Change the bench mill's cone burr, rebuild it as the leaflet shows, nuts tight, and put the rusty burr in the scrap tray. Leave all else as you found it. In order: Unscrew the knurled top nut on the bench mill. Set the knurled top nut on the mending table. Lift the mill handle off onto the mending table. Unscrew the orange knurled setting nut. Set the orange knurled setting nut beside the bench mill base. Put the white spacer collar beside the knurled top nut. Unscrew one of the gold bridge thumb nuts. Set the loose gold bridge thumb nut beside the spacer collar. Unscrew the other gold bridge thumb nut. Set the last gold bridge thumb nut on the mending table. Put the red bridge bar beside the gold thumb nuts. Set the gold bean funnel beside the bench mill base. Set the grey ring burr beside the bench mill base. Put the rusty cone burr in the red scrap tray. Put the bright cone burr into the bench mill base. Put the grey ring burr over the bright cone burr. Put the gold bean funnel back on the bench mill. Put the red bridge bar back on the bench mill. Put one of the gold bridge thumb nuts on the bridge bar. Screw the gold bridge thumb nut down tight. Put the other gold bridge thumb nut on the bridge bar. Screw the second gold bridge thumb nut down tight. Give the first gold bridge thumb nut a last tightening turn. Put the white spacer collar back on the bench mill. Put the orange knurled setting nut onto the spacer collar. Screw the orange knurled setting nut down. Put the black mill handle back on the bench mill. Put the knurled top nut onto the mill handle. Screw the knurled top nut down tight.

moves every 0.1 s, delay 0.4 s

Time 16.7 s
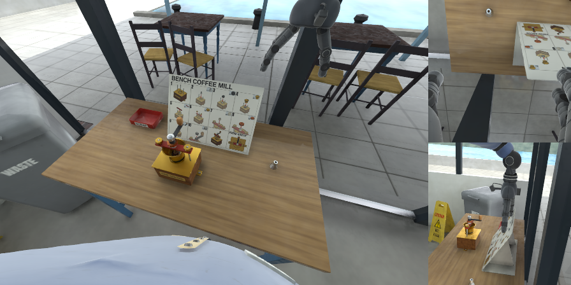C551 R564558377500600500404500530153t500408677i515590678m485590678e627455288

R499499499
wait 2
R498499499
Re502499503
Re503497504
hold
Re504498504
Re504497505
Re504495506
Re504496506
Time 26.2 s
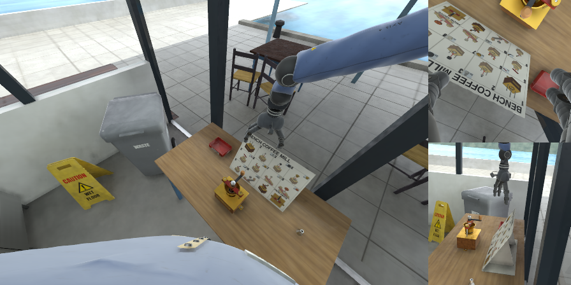C551 R559648373500600500405500532138t500419677i515579679m485579679e635503322

R456510460499503500500t500507500i500488500m500488500e475512521
R458514462499504501500t500508500i500488500m500488500e473515521
R462516466499504501500t500508500i500488500m500488500
R473516475t500509500i500488497m500488497
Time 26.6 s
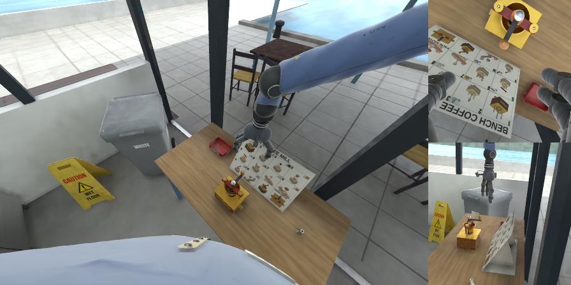C551 R542650357500600501407500536116t500427677i515565678m485565678e628504327

R484514485t500509500i500488491m500488491
R493509493t500510500i500487485m500487485
Rt500510500i500488486m500488486
Rt500511494i500489491m500489491
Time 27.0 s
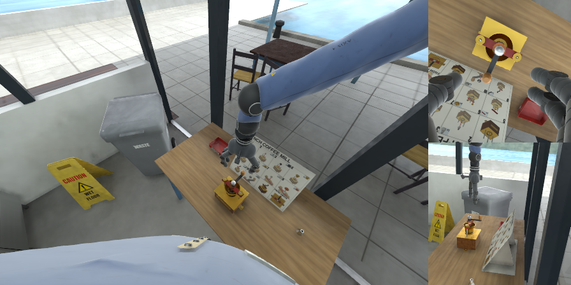C551 R526656342500600500409500541091t500437677i515551678m485551678e615508337

Rt500512489i500490497m500490497
Rt500512484i500494499m500494499
Rt500512488i500495500m500495500
R497498499t500509493
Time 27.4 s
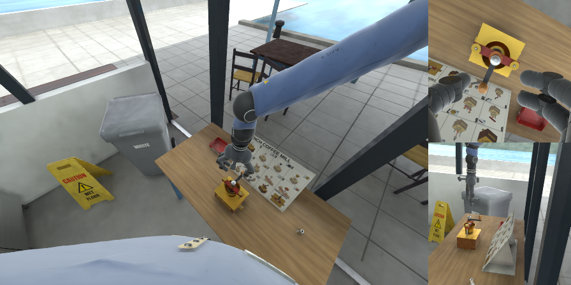C551 R523660340500600500409500541061t500449676i515533662m485533662e612513340

Rt500507498i500498500m500498500
Rt500505500
Rt500505500
Ri500499499m500499499
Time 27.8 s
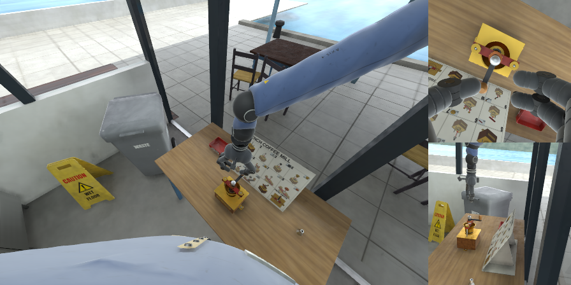C551 R523660340500600500409500541037t500466660i515525660m485525660e612513340

Rt500506498i500497499m500497499
R498500498501496500500t500501499i500498499m500498499
R499503497501488500500t500500501i500501500m500501500
R500507494500476500500t500499501e498501501
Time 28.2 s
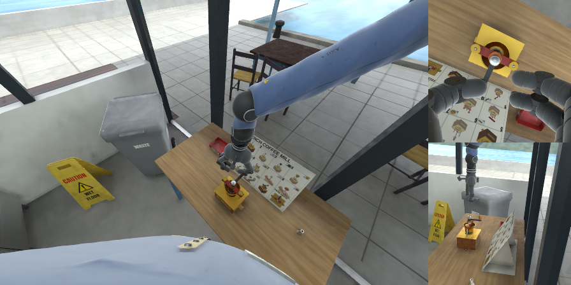C551 R523659340500600500409500541029t500473659i515524660m485524660e612513340

R500511492500465499500i500501501m500501501e497501503
R500513491501458500500e496504503
R500514490501454500500e498506503
R501514490501453500500e497506503
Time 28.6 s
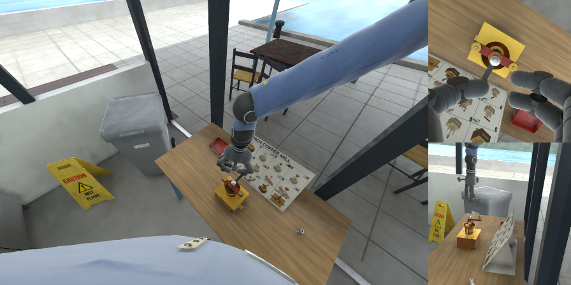C551 R523660339500600500405500530025t500475658i515523659m485523659e611513340

R501515491500453500500e495506504
R500515492500453500500e496506504
R499515493501453500500e493507505
R499514495501454500500
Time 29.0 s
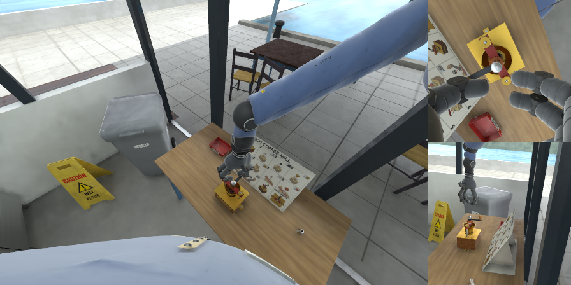C551 R524666336500600500405500469026t500475659i515524660m485524660e609514342

R500513497501456500500e509522502
R499514497501464500500e513529502
R500516498500475500500
R499515499500485500500
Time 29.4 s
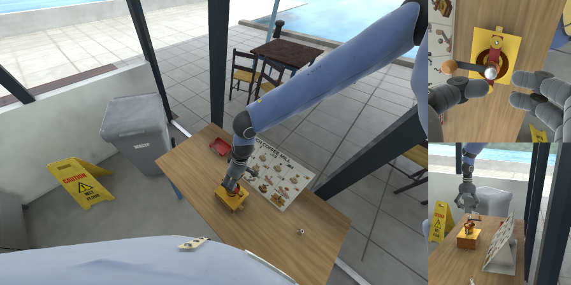C551 R524673333500600500446500416026t500475659i515523660m485523660e605516344

R498513499
R498508499
hold
R499500499
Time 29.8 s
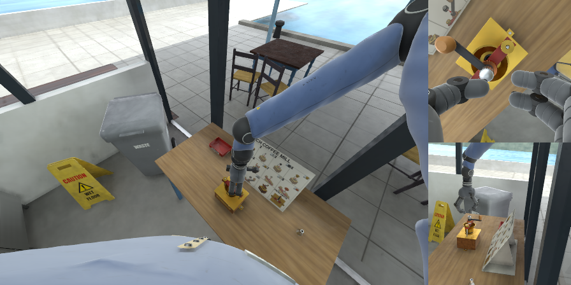C551 R525680332500600499490499401026t500475659i515523660m485523660e606525346

hold
hold
R498500499
R497502498
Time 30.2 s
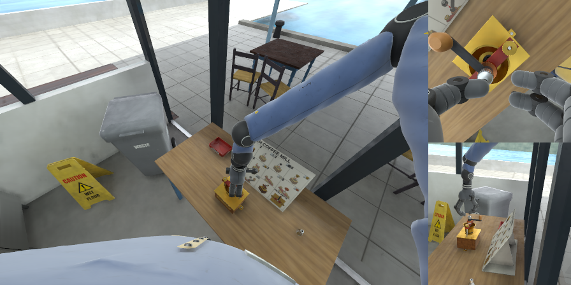C551 R525683332500600500492500400026t500475659i515523660m485523660e606529346

R497503497
R498503498
R499503499
R499503500
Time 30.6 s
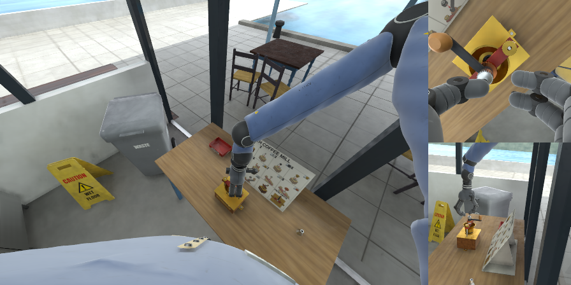C551 R524684332500600500492500400026t500475659i515523660m485523660e606529347

R499503499
R499503499
R499503499
R499499499
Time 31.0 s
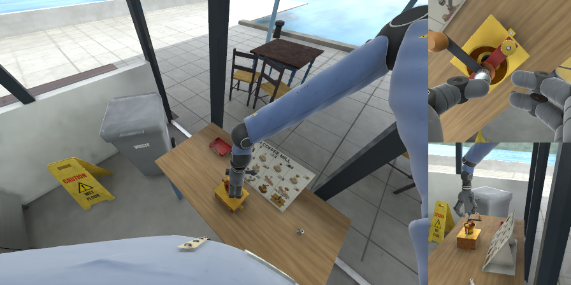C551 R524685332500600500492500400026t500475659i515523660m485523660e606530347

Rt500499501
hold
hold
hold
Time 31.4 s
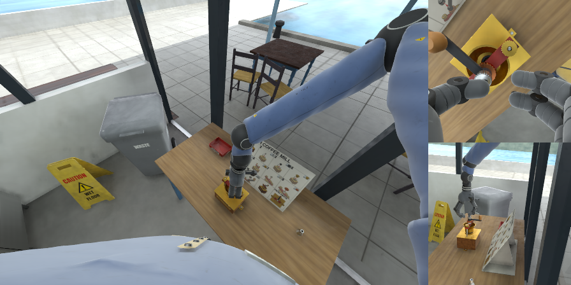C551 R524686332500600500492500400025t500476658i515523660m485523660e606532347

hold
R499498502
R499496505
R499497510e513509496
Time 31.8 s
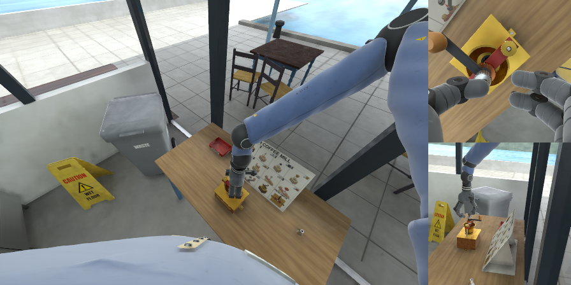C551 R524686332500600500492500400026t500475658i515523660m485523660e606531347

R500499513e518518495
R500505512e513519497
R500510510e506515499
R499512505
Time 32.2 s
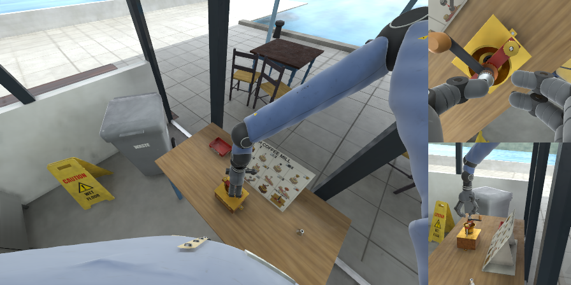C551 R524685333500600500492500400026t500475659i515523660m485523660e606531347

R498508501
R498503500
hold
hold
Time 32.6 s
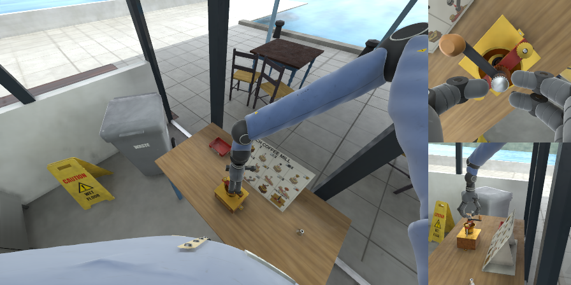C551 R525688338500600499492499400026t500475659i515523660m485523660e610537346

hold
Rt500505500i500495500m500495500
hold
Ri500495500m500495500
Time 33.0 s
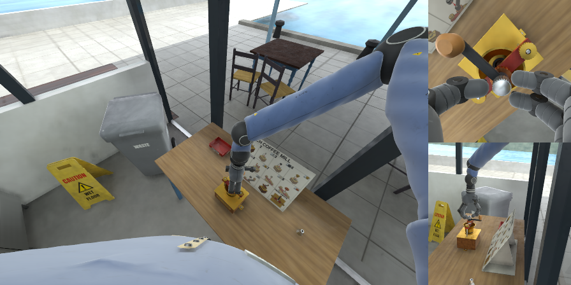C551 R525690338500600500492499400026t500475659i515523660m485523660e610539346

Rt500503500i500495500m500495500
Rt500503500i500495500m500495500
Rt500499500i500499500m500499500
Rt500501498i500498498m500498498
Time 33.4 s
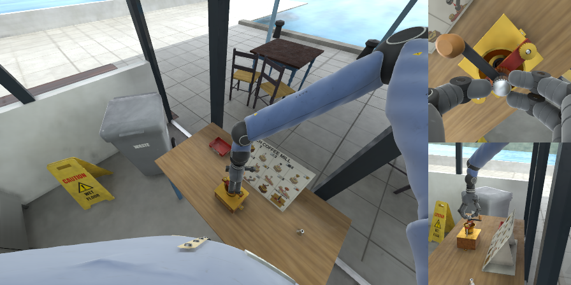C551 R525690338500600500492500400018t500479659i515519660m485519660e610539346

Rt500504497i500496497m500496497
Rt500506497i500494497m500495497
Ri500494497
Rt500506497i500492497m500494498
